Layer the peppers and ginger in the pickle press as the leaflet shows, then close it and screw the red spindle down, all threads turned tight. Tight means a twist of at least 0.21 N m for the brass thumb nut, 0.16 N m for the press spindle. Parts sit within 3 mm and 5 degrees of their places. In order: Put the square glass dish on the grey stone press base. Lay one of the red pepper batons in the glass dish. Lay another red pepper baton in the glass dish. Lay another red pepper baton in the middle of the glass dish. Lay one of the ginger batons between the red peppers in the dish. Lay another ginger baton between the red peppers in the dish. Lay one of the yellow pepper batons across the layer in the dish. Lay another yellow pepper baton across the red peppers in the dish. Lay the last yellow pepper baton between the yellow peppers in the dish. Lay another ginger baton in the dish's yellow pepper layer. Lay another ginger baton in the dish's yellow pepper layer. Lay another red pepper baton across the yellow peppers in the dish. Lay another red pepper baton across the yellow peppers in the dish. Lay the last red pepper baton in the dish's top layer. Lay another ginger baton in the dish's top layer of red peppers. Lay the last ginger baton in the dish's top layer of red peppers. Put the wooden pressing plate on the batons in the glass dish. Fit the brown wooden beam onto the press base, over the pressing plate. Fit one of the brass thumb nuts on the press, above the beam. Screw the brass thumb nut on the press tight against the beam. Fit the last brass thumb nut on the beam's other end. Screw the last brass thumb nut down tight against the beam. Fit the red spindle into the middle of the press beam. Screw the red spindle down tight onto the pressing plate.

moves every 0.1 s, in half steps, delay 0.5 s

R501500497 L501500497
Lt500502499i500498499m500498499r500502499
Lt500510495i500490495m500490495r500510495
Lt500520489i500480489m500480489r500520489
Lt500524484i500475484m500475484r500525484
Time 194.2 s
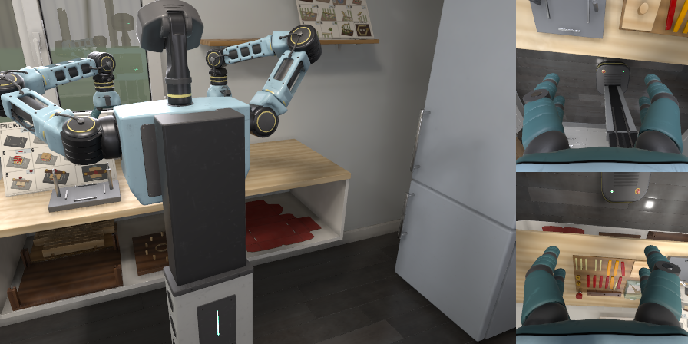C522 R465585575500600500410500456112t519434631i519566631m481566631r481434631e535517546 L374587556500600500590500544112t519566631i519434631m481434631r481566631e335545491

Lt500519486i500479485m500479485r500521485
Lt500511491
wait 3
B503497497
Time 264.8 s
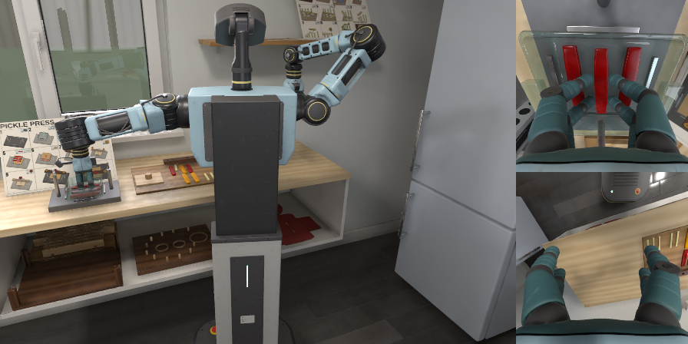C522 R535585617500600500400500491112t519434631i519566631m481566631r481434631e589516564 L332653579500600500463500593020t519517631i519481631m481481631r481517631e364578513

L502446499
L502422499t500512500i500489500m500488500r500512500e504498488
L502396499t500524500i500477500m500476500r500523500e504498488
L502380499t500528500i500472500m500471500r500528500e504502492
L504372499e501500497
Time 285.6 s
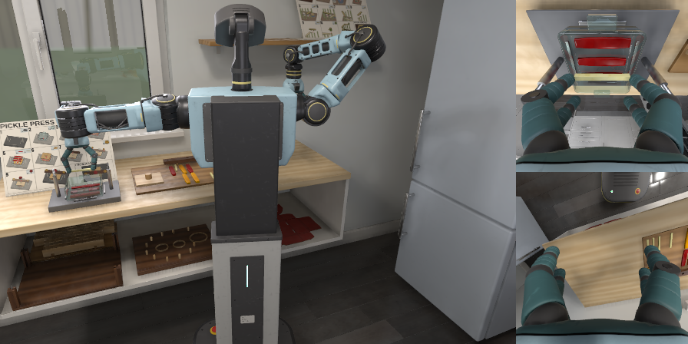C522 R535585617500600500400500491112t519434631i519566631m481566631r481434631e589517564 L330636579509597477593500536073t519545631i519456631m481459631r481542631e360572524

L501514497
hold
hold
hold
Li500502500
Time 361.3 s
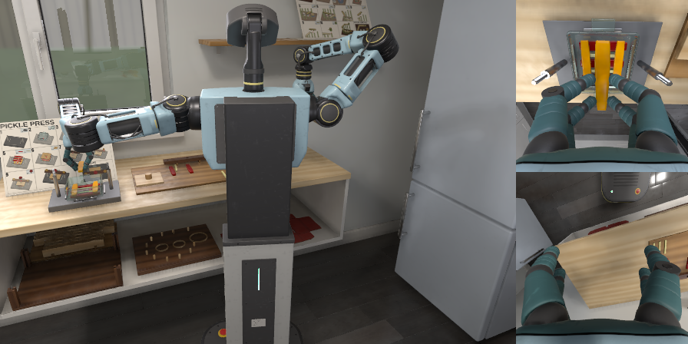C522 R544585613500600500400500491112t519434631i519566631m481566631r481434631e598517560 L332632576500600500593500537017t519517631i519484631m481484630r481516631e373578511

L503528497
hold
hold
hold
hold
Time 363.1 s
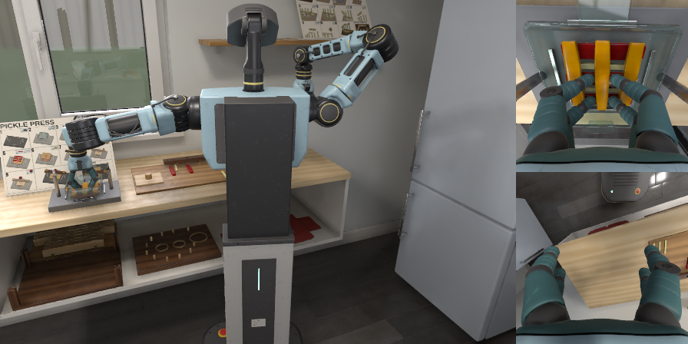C522 R544585613500600500400500491112t519434631i519566631m481566631r481434631e598516560 L332651575500600500593500537020t519518631i519482631m481482630r481518631e372578513

L504386499t500528500i500471500m500471501r500528500e501496496
L503382497t500520500e500498500
L504394499r500512499
L502418499
L502446499
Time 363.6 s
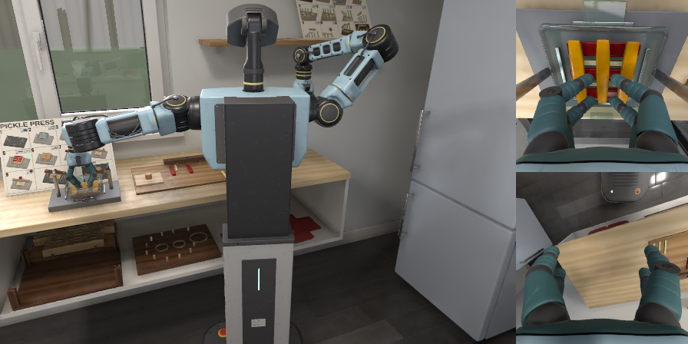C522 R544585613500600500400500491112t519434631i519566631m481566631r481434631e598517560 L332643575500600500593500537032t519525631i519477631m481477630r481524631e373578511

L502470499
Lm500499500
hold
L503496497
hold
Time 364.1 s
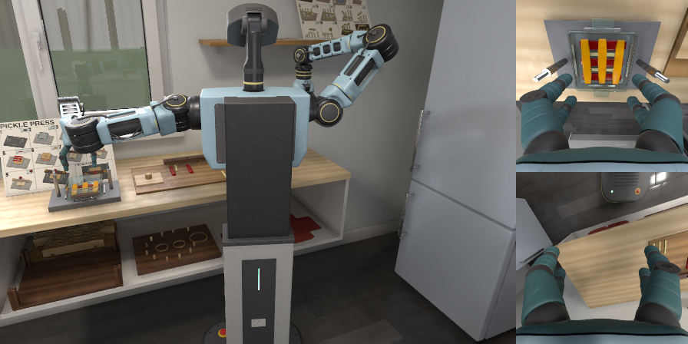C522 R544585613500600500400500491112t519434631i519566631m481566631r481434631e598516560 L332625575500600500593500537081t519549631i519452631m481452631r481548631e373578511

hold
hold
hold
hold
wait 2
L514498504500496500500
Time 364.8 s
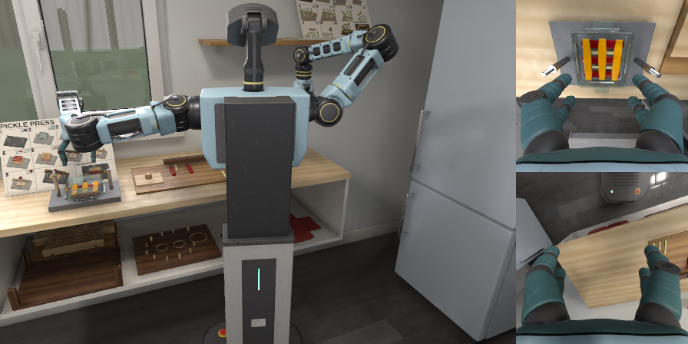C522 R544585613500600500400500491112t519434631i519566631m481566631r481434631e598516560 L332621575500600500593500537082t519549631i519451631m481451631r481549631e373577511

L529498509500490500500
L560498522500480500500
L589498533500472500500
L617498546499462498500e500504500
L635498553499456498500e497504510
L645498558499452498500e493500522
L650498561499452498500e489492529
L652498560499452496500e485486543
L654498559501452496500
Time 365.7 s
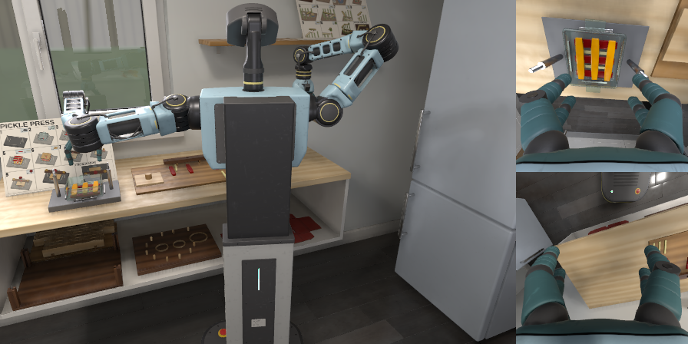C522 R544585613500600500400500491112t519434631i519566631m481566631r481434631e598516560 L340621579499600500589501546082t519549631i519451631m481451631r481549631e373577510

L654500559501450496500
L654504559501450496500
L654510559501450496500
L652514560501450496500
L652518560501450496500
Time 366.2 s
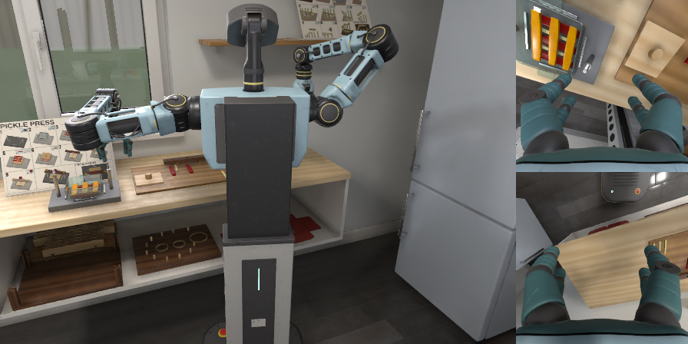C522 R544585613500600500400500491112t519434631i519566631m481566631r481434631e598517560 L367622590500600499571501571082t519549631i519451631m481451631r481549631e371576516

L652520560501450497500
L654522559501452496500e516452634
L654524559501452496500e529452640
L652524560501452496500e546454647
L651524558501450497500e558458643
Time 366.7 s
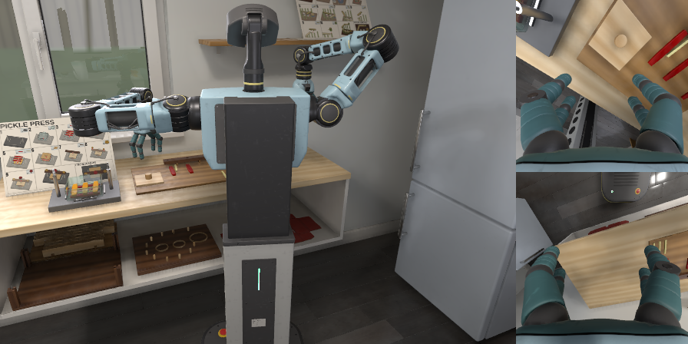C522 R544585613500600500400500491112t519434631i519566631m481566631r481434631e598517560 L392623601501600499547501588082t519549631i519451631m481451631r481549631e368570529

L651522558501450497500
L651522558503450497500
L652522560503450497500
L652524560502452495500
L647532557502454495500
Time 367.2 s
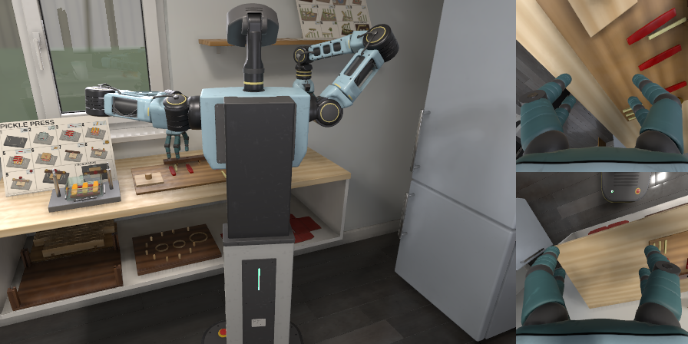C522 R544585613500600500400500491112t519434631i519566631m481566631r481434631e598516560 L423627614503600499514501599082t519549631i519451631m481451631r481549631e374560560

L636546553502456495500e610512593
L607566541503466497500e595526573
L575584527503476497500
L541580514
L518566504
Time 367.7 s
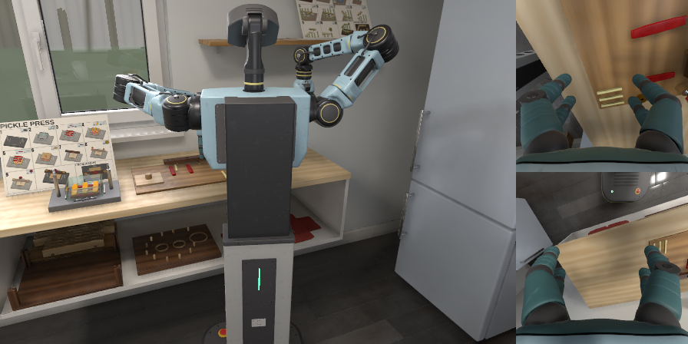C522 R544585613500600500400500491112t519434631i519566631m481566631r481434631e598517560 L448631624503600500485501599082t519549631i519451631m481451631r481549631e387557580

L506542500
L502522499
hold
hold
hold
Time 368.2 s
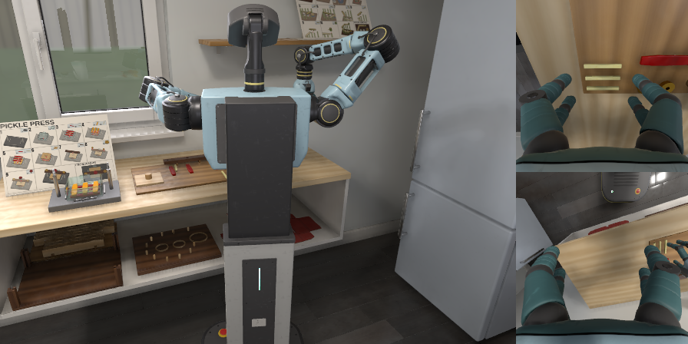C522 R544585613500600500400500491112t519434631i519566631m481566631r481434631e598517560 L467643632504600501464501593082t519549631i519451631m481451631r481549631e403562594

hold
hold
hold
L496500499
hold
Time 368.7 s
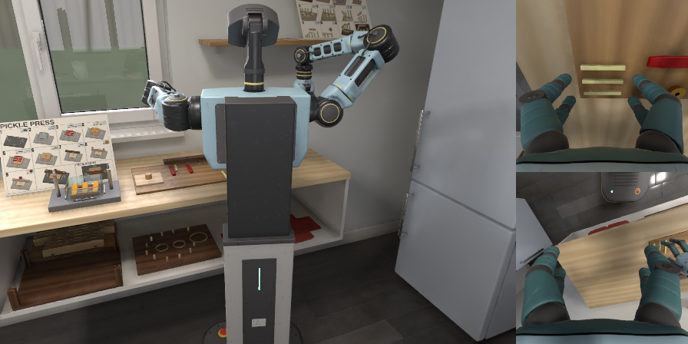C522 R544585613500600500400500491112t519434631i519566631m481566631r481434631e598517560 L468649633505600502464500593082t519549631i519451631m481451631r481549631e405564595

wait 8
L499508498
L499518496
L501532496500498500500
L501542497
L499542498
L499536498
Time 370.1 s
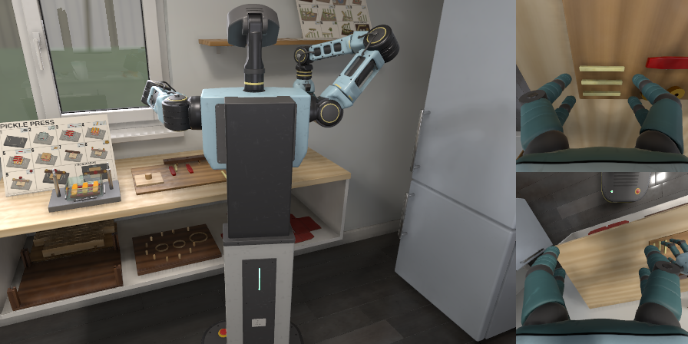C522 R544585613500600500400500491112t519434631i519566631m481566631r481434631e598517560 L467649633505600502464500593082t519549631i519451631m481451631r481549631e404565595

L499524498
hold
hold
Lt500495500i500505500m500504500r500495500
hold
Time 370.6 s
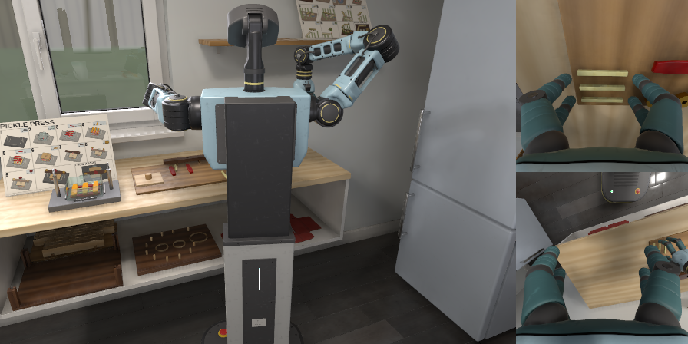C522 R544585613500600500400500491112t519434631i519566631m481566631r481434631e598517560 L467655633505600502463500593082t519549631i519451631m481451631r481549631e406567595

Lr500496500
Lt500492500i500512500m500511500r500488500
Lt500485499i500523498m500522498r500477498
Li500521499m500519499r500480499
Li500518499m500511499r500488499
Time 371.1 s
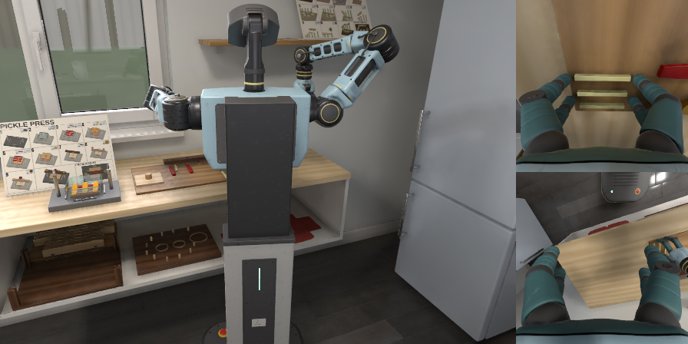C522 R544585613500600500400500491112t519434631i519566631m481566631r481434631e598517560 L468658633505600502463500593079t519548631i519452631m481452631r481547631e406569596

Lt500492500i500514500m500499500r500501500
Lt500494501i500511500m500494501r500507501
Lt500495501i500509500m500492501r500509501
Lt500496500i500508500m500492500r500508500
L499498498t500497500i500507500m500493500r500506500
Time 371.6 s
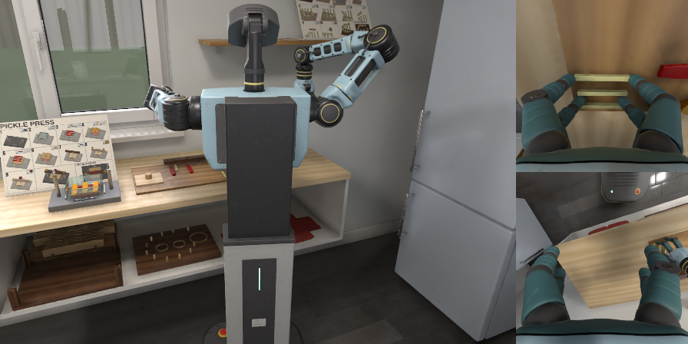C522 R544585613500600500400500491112t519434631i519566631m481566631r481434631e598517560 L468658633505600502463500593069t519542631i519457631m481472631r481527630e406569596

L499488498i500506500r500505500
L499472498t500497500m500496500
L499442498i500505500
L497416497t500497500r500502500
L485396493
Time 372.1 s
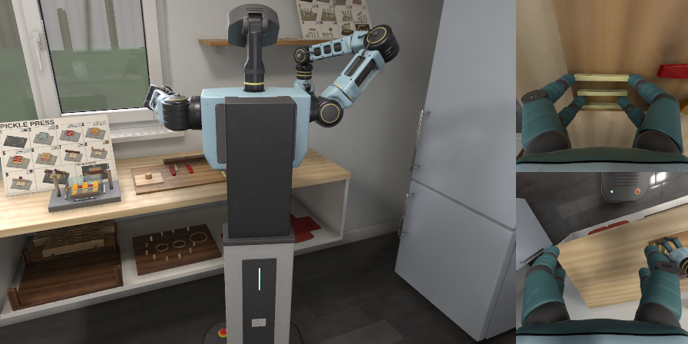C522 R544585613500600500400500491112t519434631i519566631m481566631r481434631e598517560 L468658633505600502463500593070t519543631i519456631m481465631r481534631e406569596

L465392485m500499500e458442470
L433406472
L401428458t500497500
L374450448
L360462442
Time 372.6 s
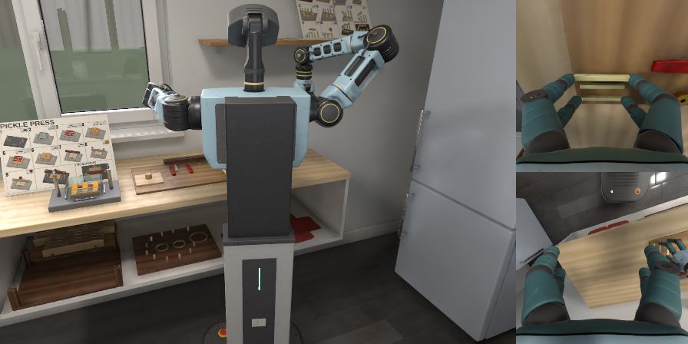C522 R544585613500600500400500491112t519434631i519566631m481566631r481434631e598517560 L467649633505600502463500593072t519544631i519456631m481460631r481538631e403564594

L355470440
L354472438r500501500
L354474438
L354474438i500505500
L354474438
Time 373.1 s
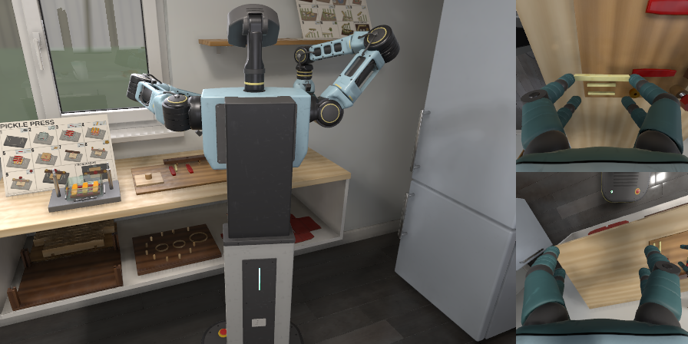C522 R544585613500600500400500491112t519434631i519566631m481566631r481434631e598517560 L452634627505600503463499593072t519544631i519456631m481460631r481538631e387557581

L354474438
L354476438
L354476438
L354476438
L354476438
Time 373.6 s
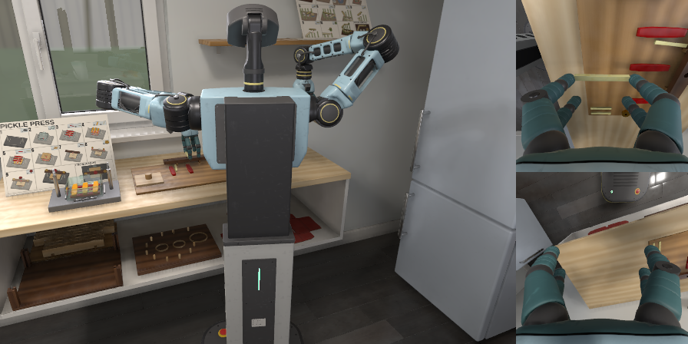C522 R544585613500600500400500491112t519434631i519566631m481566631r481434631e598517560 L428629617506600503463499593072t519544631i519456631m481460631r481539631e374560560

L351482437e511546403
L351486437e514544419
L351492437
L353498436
L351500437
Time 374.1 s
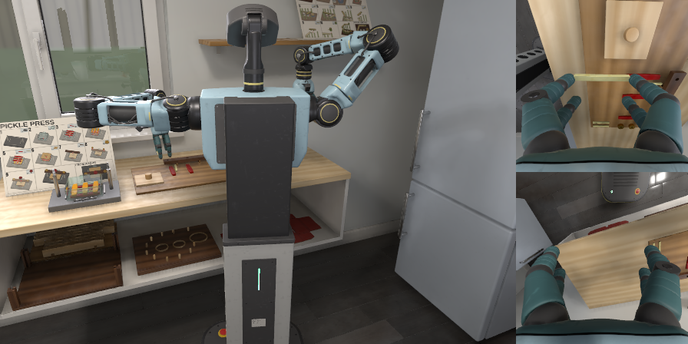C522 R544585613500600500400500491112t519434631i519566631m481566631r481434631e598517560 L400624606506600503463500593072t519544631i519456631m481460631r481539631e368568534

L351500437e512516466
L351500437e509510476
L353500436e504506488
L361500440e501502497
L373500444
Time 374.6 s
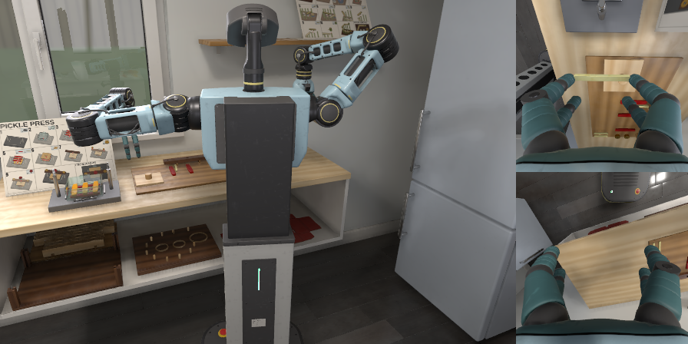C522 R544585613500600500400500491112t519434631i519566631m481566631r481434631e598517560 L370621594506600503463500593072t519544631i519456631m481460631r481539631e371576516

L400500454
L427498466
L457498479
hold
hold
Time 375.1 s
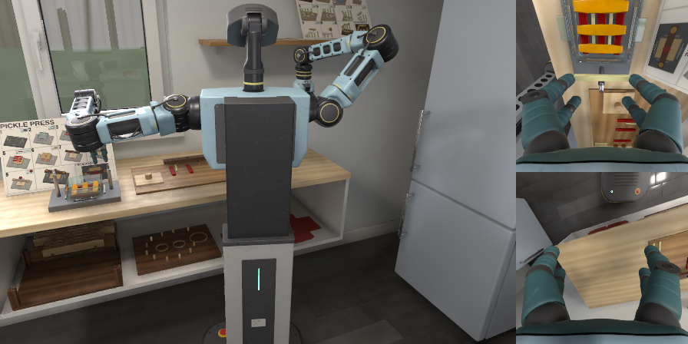C522 R544585613500600500400500491112t519434631i519566631m481566631r481434631e598517560 L342622583506600502463500593072t519544631i519456631m481460631r481539631e372578514

hold
hold
hold
hold
hold
